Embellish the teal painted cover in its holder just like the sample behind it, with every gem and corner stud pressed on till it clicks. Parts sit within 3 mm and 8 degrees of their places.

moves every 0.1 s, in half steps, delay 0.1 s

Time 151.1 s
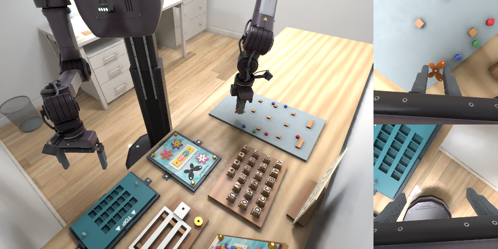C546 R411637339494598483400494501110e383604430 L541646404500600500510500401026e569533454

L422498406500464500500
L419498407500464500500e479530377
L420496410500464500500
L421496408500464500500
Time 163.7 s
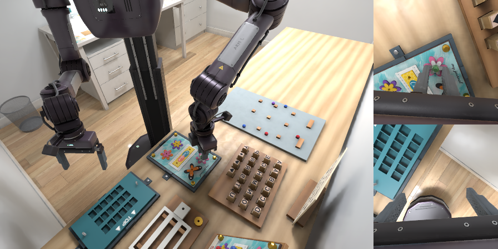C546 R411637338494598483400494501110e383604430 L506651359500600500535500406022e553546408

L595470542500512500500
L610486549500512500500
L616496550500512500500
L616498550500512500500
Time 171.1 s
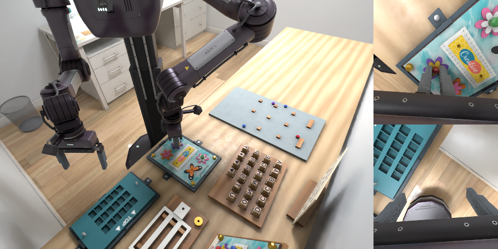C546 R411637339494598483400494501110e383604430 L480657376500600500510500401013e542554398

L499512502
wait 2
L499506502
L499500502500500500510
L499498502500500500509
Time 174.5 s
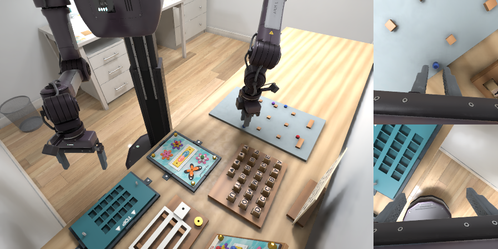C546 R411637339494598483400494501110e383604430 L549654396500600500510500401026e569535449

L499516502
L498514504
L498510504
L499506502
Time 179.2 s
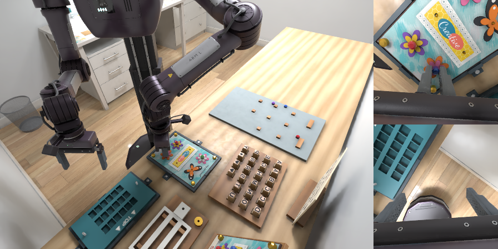C546 R411637339494598483400494501110e383604430 L471656364500600500510500401013e532555391

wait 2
L499502502
L499506502
L499510502
L499514502
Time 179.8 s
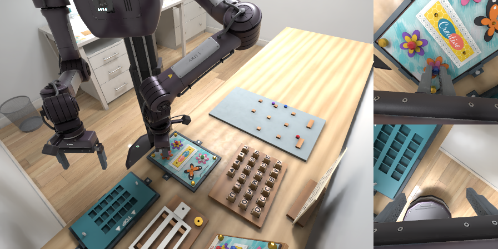C546 R411637339494598483400494501110e383604430 L471657364500600499510499401013e531555391

hold
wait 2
L499506502
L499500502502500501510
L499498502502500501509
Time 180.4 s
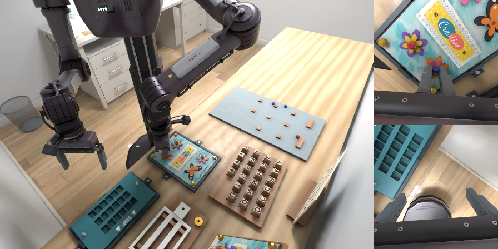C546 R411637339494598483400494501110e383604430 L471657364500600500510500401013e531555390

hold
hold
hold
hold
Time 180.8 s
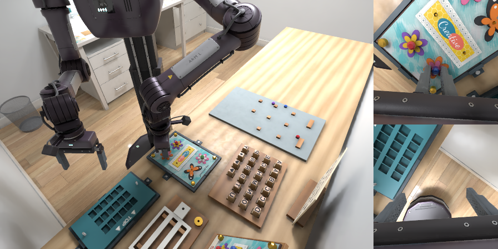C546 R411637339494598483400494501110e383604430 L471657364500600500510500401022e531555391

L499496502
L501478503
L508458506
L537452521
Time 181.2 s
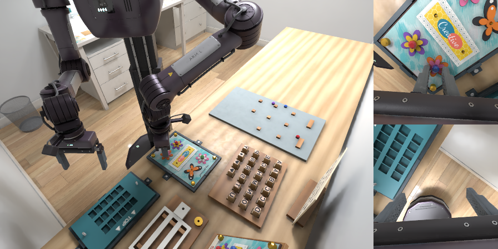C546 R411637338494598483400494501110e383604430 L471652364500600500510500401022e533553391

L570454534498500499504
L597470547e581466561
L611486554
L615496556
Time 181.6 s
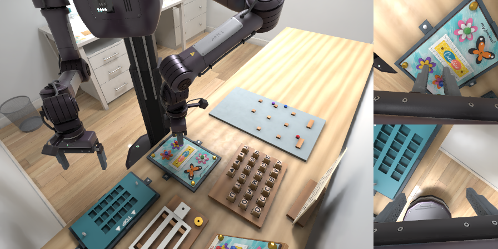C546 R411637339494598483400494501110e383604430 L492645373500600499510499401026e551546405

L617500557
L615498556
L615498556
L616500554
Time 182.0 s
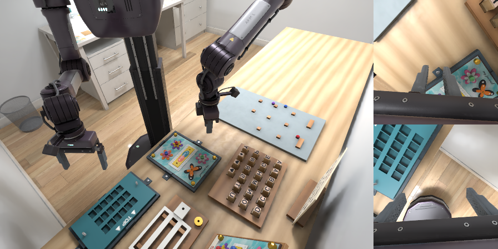C546 R411637339494598483400494501110e383604430 L518645386500600500510500401026e565540430

L617500557
L617498557
L615498556
L616498554e499476580
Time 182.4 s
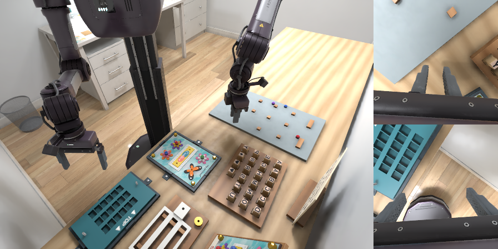C546 R411637339494598483400494501110e383604430 L544645398500600500510500401026e569532453

L618498555e495482572
L616498554
L615498556
L615500556
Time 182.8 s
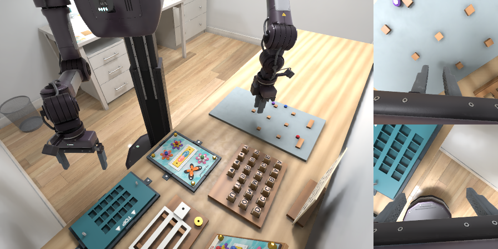C546 R411637339494598483400494501110e383604430 L571645410500600500510500401026e567528467

L611500554
L601500549e498500508
L588504543e501506498
L570512534
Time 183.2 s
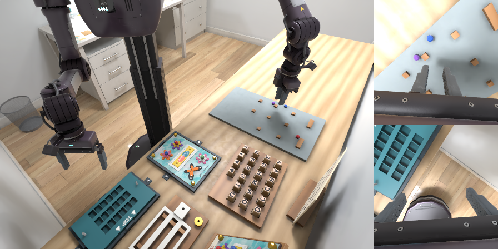C546 R411637339494598483400494501110e383604430 L594646421499600500510500401026e566527470

L551520528
L526524515
L506522505
L497512501
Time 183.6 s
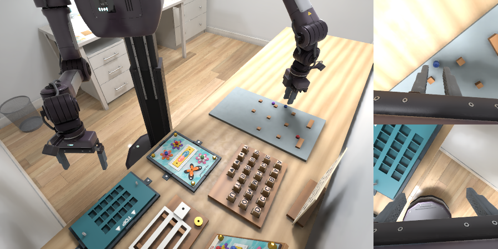C546 R411637339494598483400494501110e383604430 L601652424500600500510500401026e567528466

hold
hold
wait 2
L497500501
L496500498
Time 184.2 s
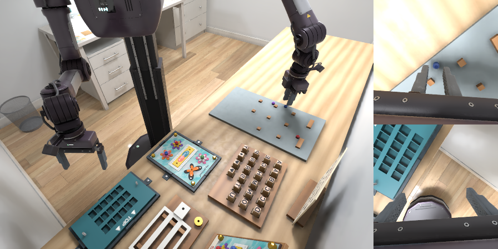C546 R411637339494598483400494501110e383604430 L601652424500600500510500401026e567528465

hold
hold
L498496504
hold
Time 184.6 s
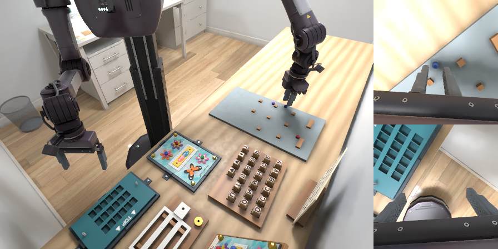C546 R411637339494598483400494501110e383604430 L601652424500600500510500401026e567528465

L498502504
L497510501
L497514501
L499514502
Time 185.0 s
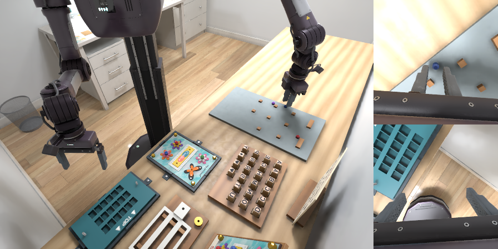C546 R411637339494598483400494501110e383604430 L601654424500600500510500401026e568529464

L498514504
L498512504
L499508502
L497506501
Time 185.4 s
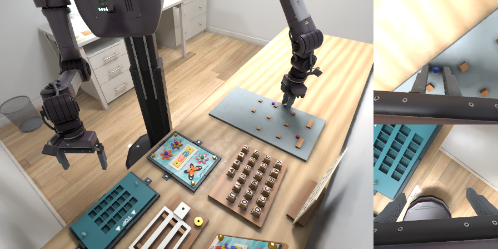C546 R411637339494598483400494501110e383604430 L601657424500600500510500401026e568530461

hold
hold
L499498502500500500474
hold
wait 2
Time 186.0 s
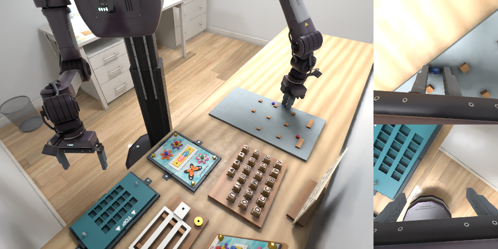C546 R411637339494598483400494501110e383604430 L601658424500600500510500401019e568530461

hold
hold
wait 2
L496476503
L491456500
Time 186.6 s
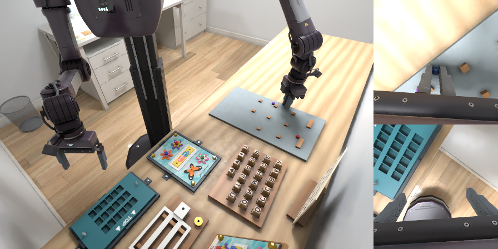C546 R411637338494598483400494501110e383604430 L601656424500600500510500401013e568530462

L466446487
L437448470
L413464456e496502516
L395482447
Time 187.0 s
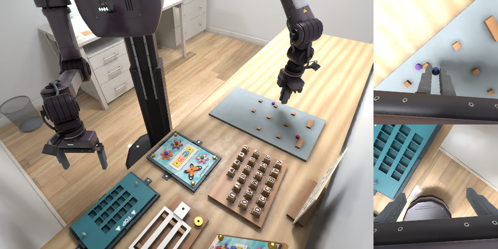C546 R411637339494598483400494501110e383604430 L589646418500600500510500401013e566527470

L388492443
L387496445
L387498445
L387500445
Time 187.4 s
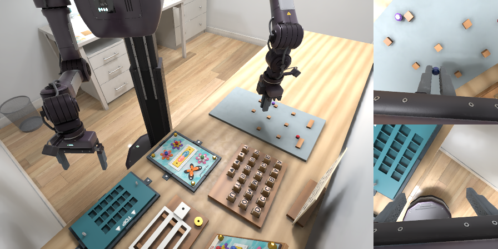C546 R411637338494598483400494501110e383604430 L564645405500600500510500401013e568529463

L387500445
L387498445
L388498443
L388498443
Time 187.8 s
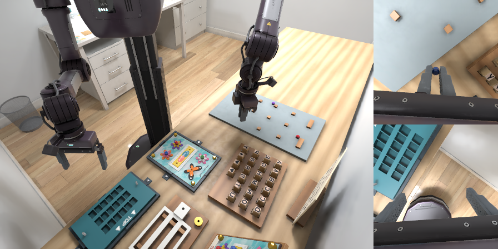C546 R411637339494598483400494501110e383604430 L539645392500600500510500401013e569535446

L387498445e481526392
L389498446
L391498445
L390500447
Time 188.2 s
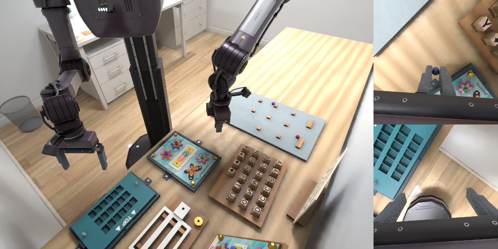C546 R411637338494598483400494501110e383604430 L514646379500600500510500401013e562541423

L401504452
L415510459
L437520470
L457530483e463518459
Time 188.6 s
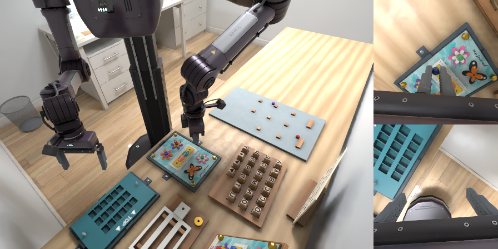C546 R411637338494598483400494501110e383604430 L496648369500600500510500401013e551547405

L479532494e475510474
L492526498e488510489
L500514500
L499502502
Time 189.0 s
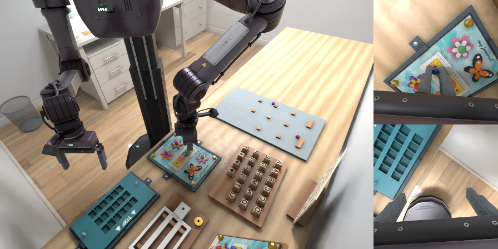C546 R411637339494598483400494501110e383604430 L493654368500600500510500401013e548549402

hold
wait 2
L499500502
L499504502
L498506504
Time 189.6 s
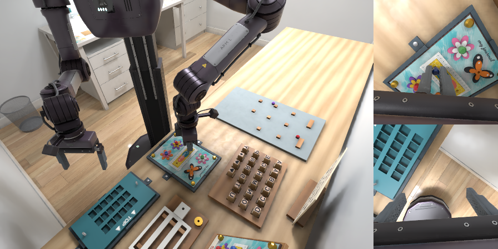C546 R411637339494598483400494501110e383604430 L493655368500600500510500401013e548549402

L496504503
L497504501
hold
L499500502
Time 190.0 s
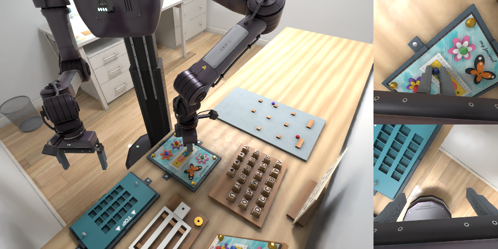C546 R411637339494598483400494501110e383604430 L493656368500600500510500401013e548550402

hold
hold
L499502502
L499506502
L497508501
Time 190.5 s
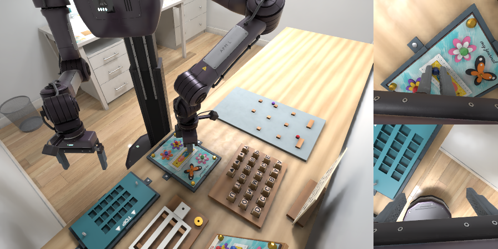C546 R411637339494598483400494501110e383604430 L493656368500600500510500401013e547550402

L497510501
hold
L499510502
hold
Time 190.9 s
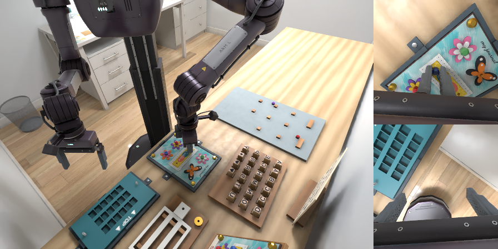C546 R411637339494598483400494501110e383604430 L493657368500600500510500401013e547550402

hold
L499504502
L500500500500500500510
L500498500500500500509
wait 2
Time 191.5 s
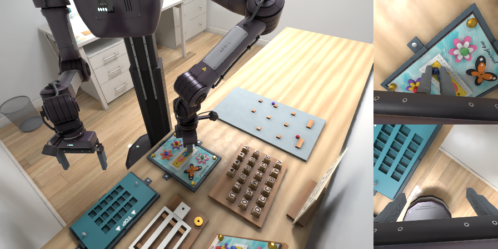C546 R411637338494598483400494501110e383604430 L493657368500600500510500401020e547550402

L498494504
L500478504500502500500
L505460503500506500500
L533454506500516500500
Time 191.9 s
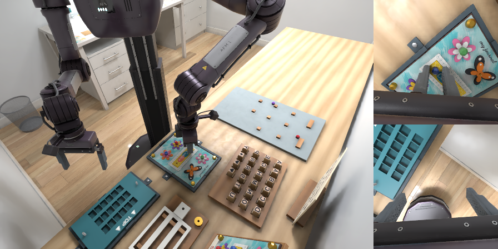C546 R411637339494598483400494501110e383604430 L493654368500600500509500400022e549548403

L564456510500528500504
L594468514500536500500
L613484515500540500500
L620494516500540500500
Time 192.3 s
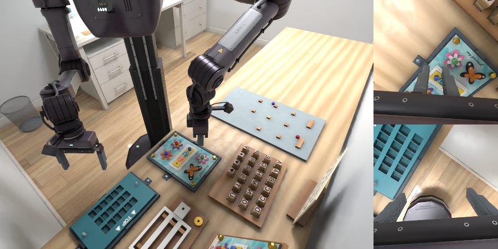C546 R411637339494598483400494501110e383604430 L510646370500600500486500401022e560541417

L618496515500542500500
L616498514499542497500
L618498515499542497500
L620498516500542500500
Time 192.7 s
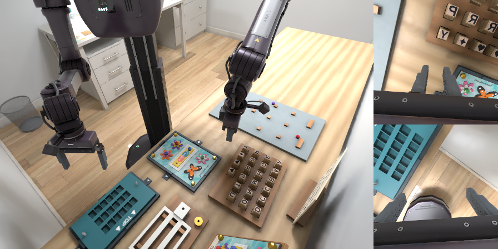C546 R411637339494598483400494501110e383604430 L537645373500600500456500410026e566538431

L620498516500542500500
L620498516498542499500
L618498515498542499500
L616498514501540498500
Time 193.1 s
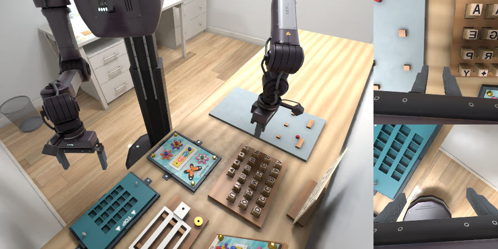C546 R411637339494598483400494501110e383604430 L564645376500600500430500429026e568536439

L613498515501540498500
L599502512500536500500
L586504512498532499500e498500477
L567512509499526497500
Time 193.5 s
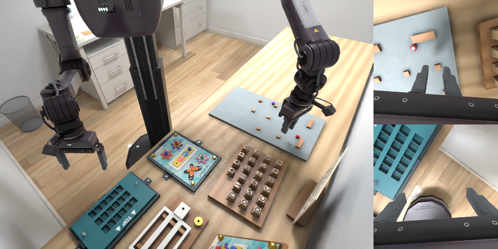C546 R411637339494598483400494501110e383604430 L588646379499600500413499451026e567536438

L548518507499520497500
L523524507500514500500
L505522503
L497512501
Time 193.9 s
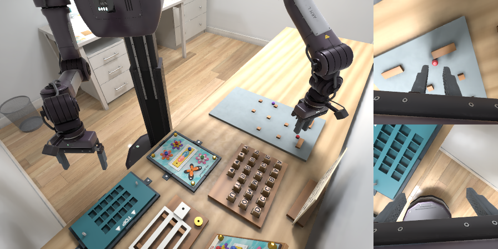C546 R411637339494598483400494501110e383604430 L598651380499600500407499464026e566538433

L496502503
hold
hold
L498506504
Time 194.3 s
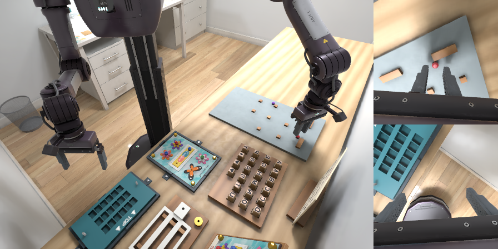C546 R411637339494598483400494501110e383604430 L597652380500600500407500464026e566538433

L499514506
L497516505
L496514503
L497512501
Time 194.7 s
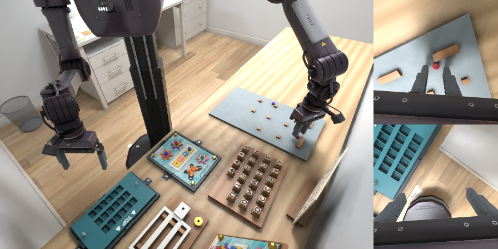C546 R411637339494598483400494501110e383604430 L597655380500600500407500464026e566540431

L499510502
L498506504
L498502504
hold
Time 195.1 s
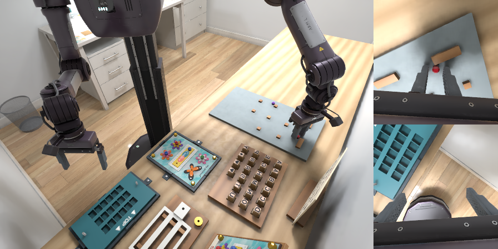C546 R411637338494598483400494501110e383604430 L597658380500600500407500464026e565541430

L497498501
L497498501501502498474
hold
hold
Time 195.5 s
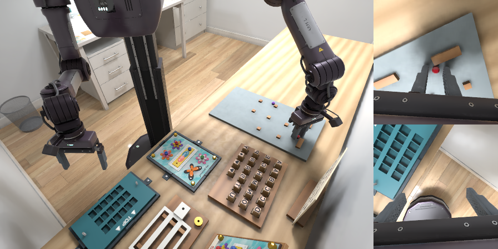C546 R411637339494598483400494501110e383604430 L597658380500600501407500464026e565541430

hold
hold
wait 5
L498496504
hold
